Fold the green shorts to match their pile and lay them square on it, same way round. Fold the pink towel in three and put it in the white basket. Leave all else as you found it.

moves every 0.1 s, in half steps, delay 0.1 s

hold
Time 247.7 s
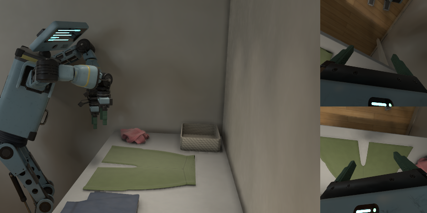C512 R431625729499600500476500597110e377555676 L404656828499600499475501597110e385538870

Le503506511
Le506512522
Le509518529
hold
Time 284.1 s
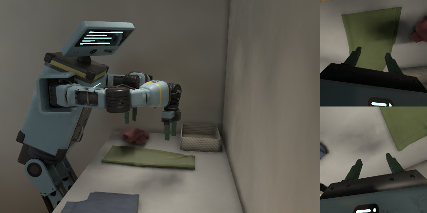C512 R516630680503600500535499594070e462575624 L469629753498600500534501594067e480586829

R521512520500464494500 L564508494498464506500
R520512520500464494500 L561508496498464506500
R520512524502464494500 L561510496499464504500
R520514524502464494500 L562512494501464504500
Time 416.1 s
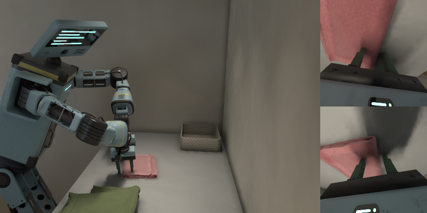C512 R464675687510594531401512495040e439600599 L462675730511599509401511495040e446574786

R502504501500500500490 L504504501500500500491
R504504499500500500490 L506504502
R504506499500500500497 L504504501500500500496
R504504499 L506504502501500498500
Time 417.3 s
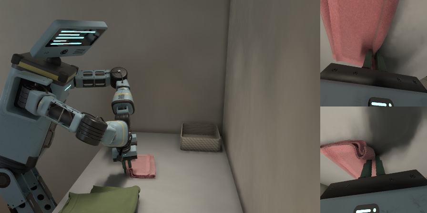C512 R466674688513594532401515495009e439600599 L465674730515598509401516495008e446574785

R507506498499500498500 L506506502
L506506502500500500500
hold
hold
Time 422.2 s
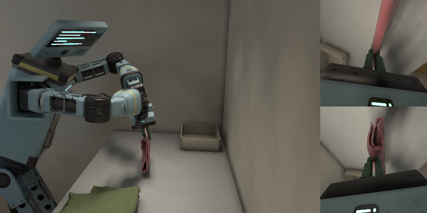C512 R489634689521592532403524495008e444580601 L487635731524597510403525495007e441553790

hold
hold
hold
hold
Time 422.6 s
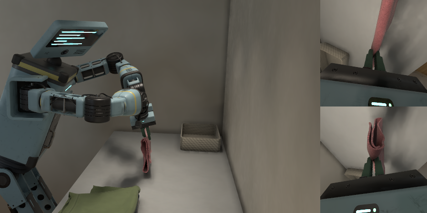C512 R489634689521592532403524495008e444580601 L487635731524597510403525495007e441553790

hold
hold
hold
hold
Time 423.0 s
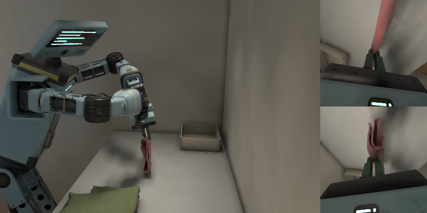C512 R489634689521592532403524495008e444580601 L487635731524597510403525495007e441553790

hold
hold
hold
hold
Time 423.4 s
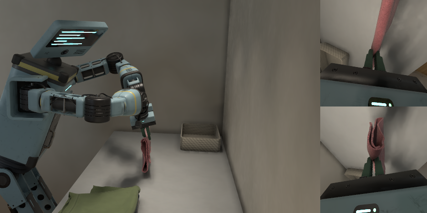C512 R489634689521592532403524495008e444580601 L487635731524597510403525495007e441553790

hold
hold
hold
hold
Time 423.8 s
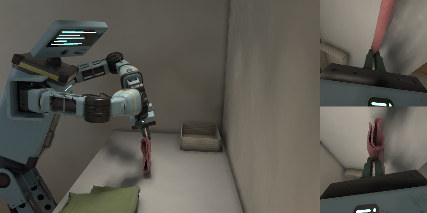C512 R489634689521592532403524495008e444580601 L487635731524597510403525495007e441553790

hold
hold
hold
hold
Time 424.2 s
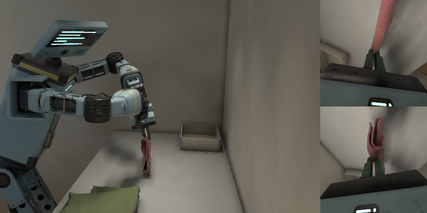C512 R489634689521592532403524495008e444580601 L487635731524597510403525495007e441553790

hold
hold
hold
hold
hold
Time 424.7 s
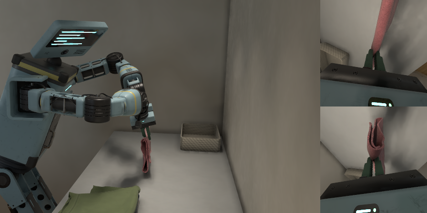C512 R489634689521592532403524495008e444580601 L487635731524597510403525495007e441553790

hold
hold
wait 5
R518486511501500496500 L522486512501502498500e495488503
R536472522500502494500 L542472522500504494500e494488509
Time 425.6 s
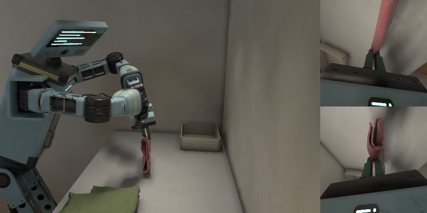C512 R490634689522592532403525495008e444580602 L489634732524597510403525496007e441553790

R544464528500504492500 L550464528500504492500
R544466528500506492500 L550466528500504492500
R543468526500506494500 L551466526500504492500
R541470525500504494500e515480537 L549470526500504492500
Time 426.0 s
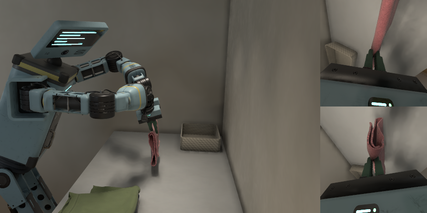C512 R499627695528591531405530499008e448577610 L499627738530595509405530498007e439551792

R541472525500504492500 L547472525500504492500
R541476525500504492500 L547474525500504492500
R541478525500504492500 L547478525500506492500
R541478525498504491500 L545480525498506491500
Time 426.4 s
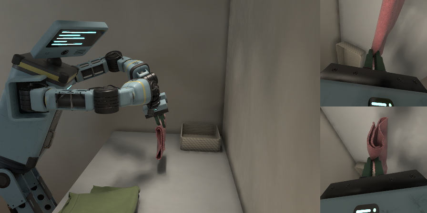C512 R508621701533589530406535501008e451574618 L510621743535593508406535502007e439552794

R539482525500506492500 L545482525498504491500
R539486525500506492500 L546484523500504492500
R539490523500504494500 L546488521500504494500
R539490523500504494500 L544492522500504494500
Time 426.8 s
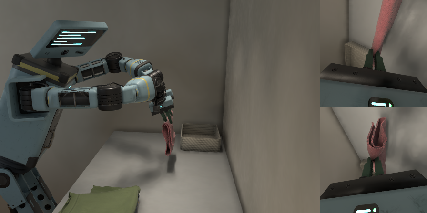C512 R517618706539588528408539504008e453573626 L519618748540592506408539504007e440554794

R537492522500504492500 L543494524500504492500
R537492524500504492500e504492538 L543492524500504492500
R536494522500504494500 L542490522500504494500
R536492522500504494500 L542492522500504494500
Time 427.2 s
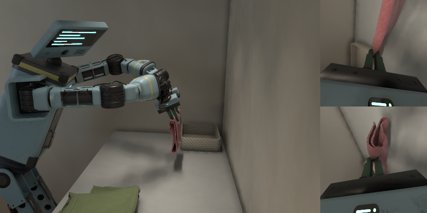C512 R525616711544586527410544506008e454572635 L529616753544590505410543506007e441556793

R536496522500504494500 L542494522500504492500
R536494522500504494500 L542494520500504492500
R536494522500504494500 L540494519500504492500
R536496522500504492500 L540494521500504492500
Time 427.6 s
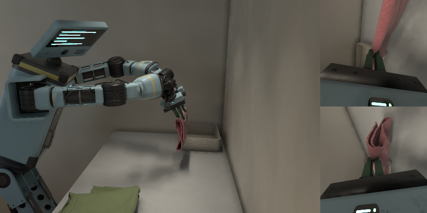C512 R533615716548584525412547509008e454572644 L537615758548588503412548509007e442560791

R534496521500504492500 L540494521500504492500
R534498520500504494500 L540496519500504494500
R534496520500504494500 L540498519500504494500
R532498519500504494500 L537498518500504494500
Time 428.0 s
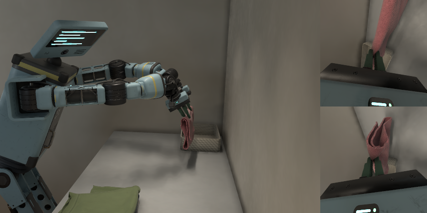C512 R540615720552582524415551511008e454573655 L546615762552586502415551511007e444564786

R519498513 L522498512
L509498505
L502498499501500496500
hold
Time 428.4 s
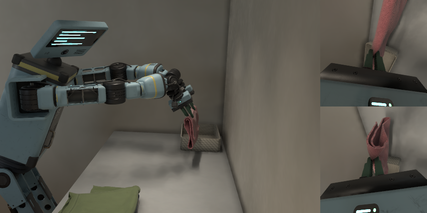C512 R542615722554581523416553511008e453574661 L549615764553585501416553512007e445566784

hold
R502500501501500498500
hold
hold
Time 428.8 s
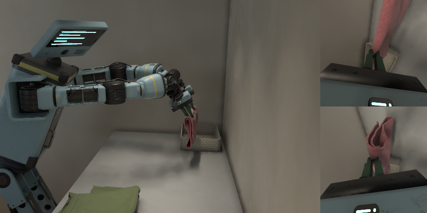C512 R543615722555580524416553512008e453574660 L549615764554584501416553512007e445566784

hold
hold
hold
hold
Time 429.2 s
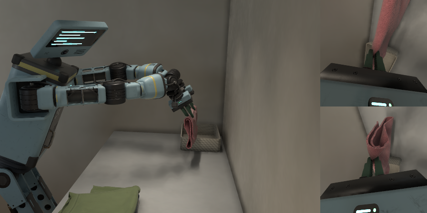C512 R543615722555580524416553512008e453574660 L549615764554584502416553512007e445566784

hold
hold
hold
hold
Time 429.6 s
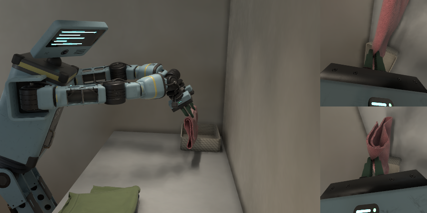C512 R543615722555580524416553512008e453574660 L549615764554584502416553512007e445566784

hold
hold
hold
hold
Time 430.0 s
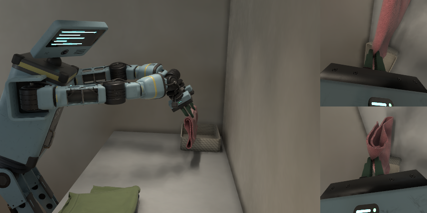C512 R543615722555580524416553512008e453574660 L549615764554584502416553512007e445566784

hold
hold
hold
B501502500
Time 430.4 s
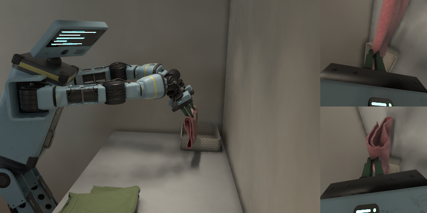C512 R543615722555580524416553512008e453574660 L549615764554584502416553512007e445566784

B503506501
B506511502
B510515503
B512520503
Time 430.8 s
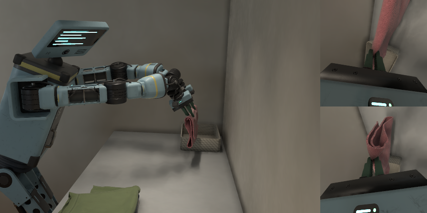C512 R544614727555580524416554511008e455574665 L550615769554584502416553512007e447566789

B515524504
B517528504
B518530505
B520533505
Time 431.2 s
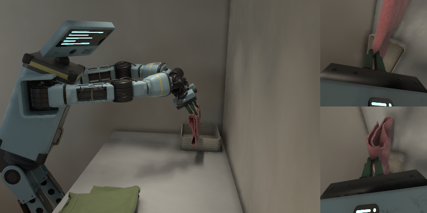C512 R551615741554580525416553510008e462574678 L556615783554584502416553511007e452566802

B521536506
B522537506
R499500502 B523538506
B523538506
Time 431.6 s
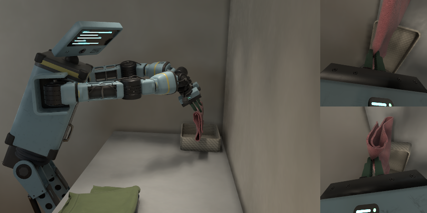C512 R558615761554580525416553509008e471574696 L563615803554584503416553509007e459566820

B523538506
B522536506
B521534506
B519532505
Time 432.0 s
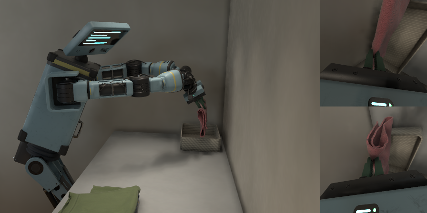C512 R566615781553580526416553507008e480574714 L570615823554584504416553508007e465566838

L498498499500500500500 B518530505
L499498498 B516527504
B514523504
L501500498 B511518503
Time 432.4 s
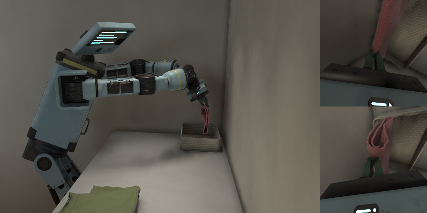C512 R571615796553580527416553506008e486574728 L575615838553585505415553506007e470566851

B508514502
B505509501
B503504501
hold
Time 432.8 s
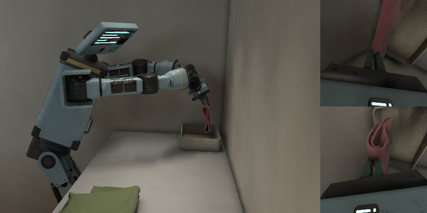C512 R573615801553580527416553506008e488574733 L576615844553585505415553506007e472566856

hold
hold
hold
hold
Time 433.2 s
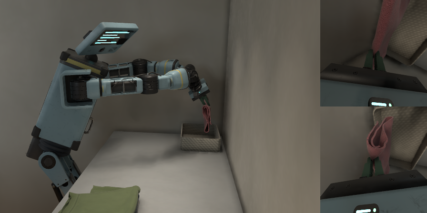C512 R573614801553580527416553506008e488574733 L576615843553584505415553506007e472566856

hold
hold
hold
hold
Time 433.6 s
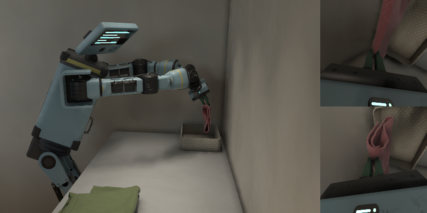C512 R573615801553580527416553506008e488574733 L576615843553584505415553506007e472566856

hold
L500500500
hold
R502502501 L502502501
R509514498499500496500 L509514498499500496500
R517528498500500494500 L518526496500500494500
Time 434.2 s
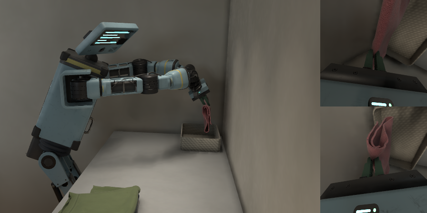C512 R574615801553580527416554506008e488574733 L577615843554584505416553506007e472567856

R519536497500500492500 L521534499500500492500
R519534499500500492500 L521532499499500489500
R518530496498500491500 L517532498499500489500
R515530500498500491500 L513530497498500491500
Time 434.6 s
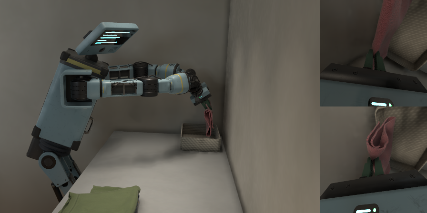C512 R577622800557577527419558505008e488579735 L581622843558581505419558506007e473572854

R511530499500502492500 L511530499498500491500
R509532498500502492500 L509530498500500492500
R506530500500500494500 L506528500500500494500
R502530501 L502528499499500496500
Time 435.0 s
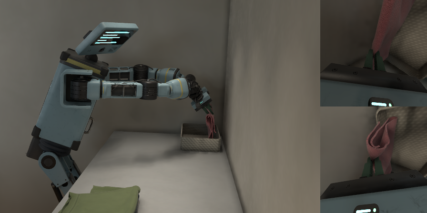C512 R580629800562574526423563506008e487583735 L583629843563578504422562506007e473576855

R502530501501500498500 L502528501
R502528499 L502530501501500498500
R502528501 L502528501501500498500
R500528500 L502526501
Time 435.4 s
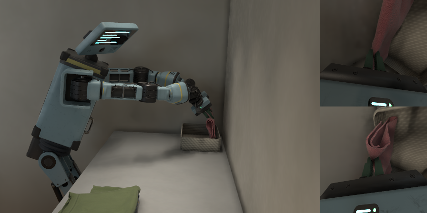C512 R580635800563573527423564506008e487587736 L583635843564577504423563506007e473579854

R500524500499500498500 L502524501
R501520498 L500522500
R496518501499500502500 L498516499499500502500
R491514502500500506500 L492514500501500504500
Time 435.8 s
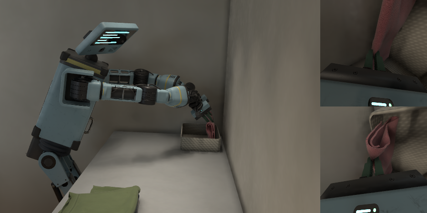C512 R580640800563573526423564505008e486589737 L583640843564577504423564506007e473582853

R485512502502500509500 L485512502500500506500
R481510501501500511500 L478512504502500509500
R477510500501500511500 L476512504501500511500
R475512501500500508500 L475512500499500510500
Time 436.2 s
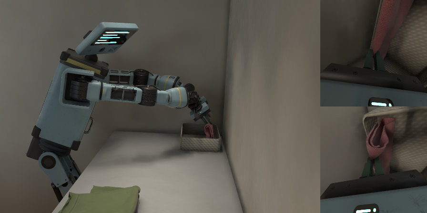C512 R576643801558577527419559506008e487590735 L579643843559581505419559506007e473581855

R475516501499500510500 L475514501499500510500
R473516501501500513500e503498490 L474516503501500513500
R470518502503500513500e504498486 L472518503501500513500
R468520502501500513500e504502486 L468520502501500513500
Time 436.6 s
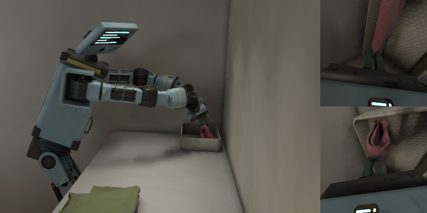C512 R570646801551582527414551507008e487590732 L573646843551586505414551506007e472581858

R468524502500500515500 L467522501500500515500
R470520502500500515500 L468520502500500515500
R470520502500500515500 L471520500501500513500
R472522503501500513500 L472524503503500513500
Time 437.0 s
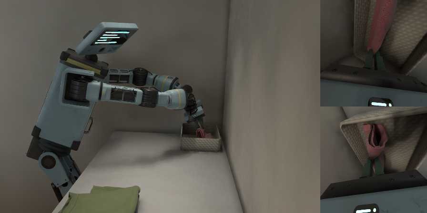C512 R564650801544586528410543507008e488592731 L567650844544590505410544506007e471581861

R477524502501500511500 L477524502501500513500
R479524501501500511500 L479524503501500513500
R479524501501500511500 L481524501501500511500
R481524501502500509500 L479526501502500509500
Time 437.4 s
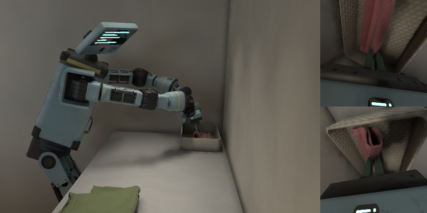C512 R559655802537589528407536507008e487594730 L562655844536593506407536507007e471582861

R481526501500498508500 L481526501500500508500
R483526502500498508500 L483526502499500510500
R485526502502500509500 L485526502501500511500
R485528500502502509500 L485528500502500509500
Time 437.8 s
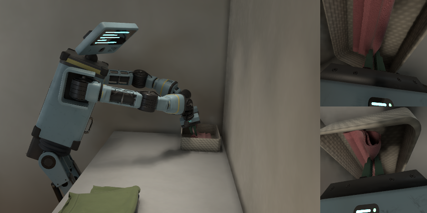C512 R555661802531591529405530506008e487597731 L558661844530595506405530507007e471585860

R487528501500500508500 L487528501500500508500
R487526501500500508500 L487526501500500508500
R494516500500500506500 L494516500
hold
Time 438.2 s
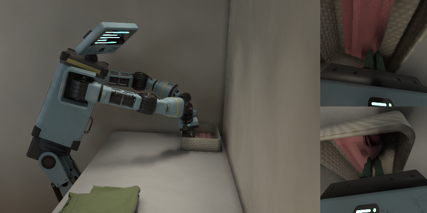C512 R553666802526592529403525507008e485600733 L556666845525597507403525507007e471588859

hold
hold
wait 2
R494504500499500502500 L494502500501500502500
R489506501 L487506501501500504500
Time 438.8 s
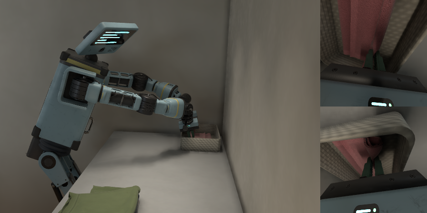C512 R553667802525592529403524507008e485600733 L556667845525597507403524507007e471588859

R487508501501500504500 L487508503
R488508499 L487508501499500504500
R490506499499500504500 L492506500501500504500
R494504500499500504500 L494504500501500504505
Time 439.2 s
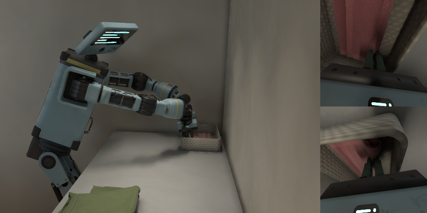C512 R550669802523593530403522507008e485601731 L553668845523597507403522507007e471588860

L496502501
R498500499502500501506 L496500501499500502505
hold
R501500498499500502507 L500500500499500502507
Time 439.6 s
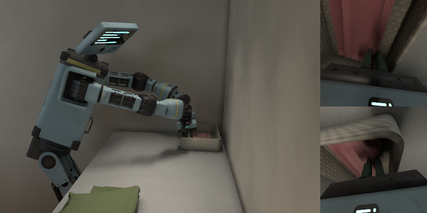C512 R549669803522593530402521507014e485601731 L552669845521598507402520507014e471588860

R500500500 L500500500
R499498502499500502507 L500500500499500502507
L500498500
R498498499 L499498498
